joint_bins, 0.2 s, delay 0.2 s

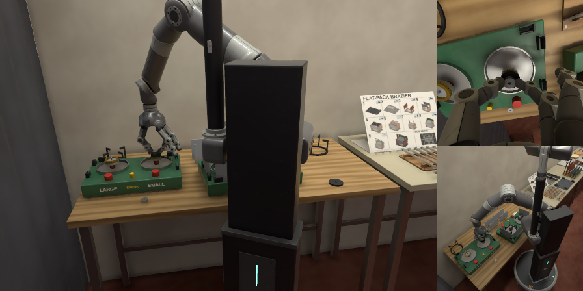R joints -90 46 -20 96 9 48 123, 210 559 137, 0 0 -100, 24 -97 0, 19, tips 0 -23 175, 30 98 175, 0 19 177, -30 95 177. Torso joints 907. Base. Camera -921 -193 656, 87 35 -36, 36 -93 -3

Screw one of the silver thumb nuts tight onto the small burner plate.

143 125 148 128 109 125 68 46 128 125 128 128 128 128 128 130 128 128 128 128 128 128 128 128
